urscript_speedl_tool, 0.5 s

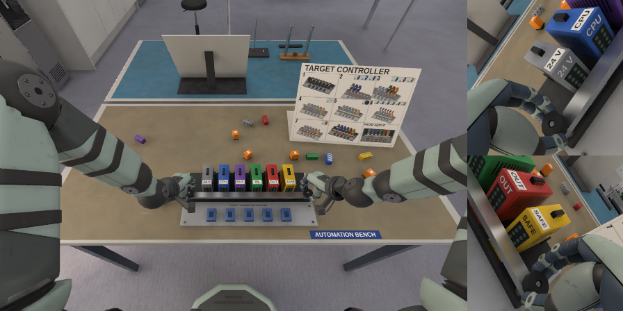R 243 617 317, -6 100 1, -32 -2 95, 23, tips 12 21 104, 20 55 105, 5 57 106, -8 34 49. L -147 619 315, 5 100 -1, -19 0 -98, 22, tips 12 -24 104, 20 -60 105, 4 -58 106, -8 -34 49. Base. Head 0 53. Camera 1492, 0 80 60, 100 0 0

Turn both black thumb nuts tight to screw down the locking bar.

speedl(in_tool([0.001, -0.001, 0.001, 0.02, 0.00, 1.33]), a=5) # right
rq_move(232) # right
set_thumb([0.001, 0.003, -0.002]) # right
set_index([-0.001, -0.002, -0.001]) # right
set_middle([0.001, -0.003, -0.003]) # right
set_ring([0.000, 0.002, -0.002]) # right
speedl(in_tool([-0.004, -0.001, 0.000, 0.03, -0.01, 1.35]), a=5) # left
rq_move(230) # left
set_thumb([0.000, 0.000, 0.000]) # left
set_index([0.000, 0.000, 0.000]) # left
set_middle([0.000, 0.000, 0.000]) # left
set_ring([0.000, -0.002, -0.002]) # left
set_base([0.000, 0.000, 0.000])
set_head([0.00, 0.00])
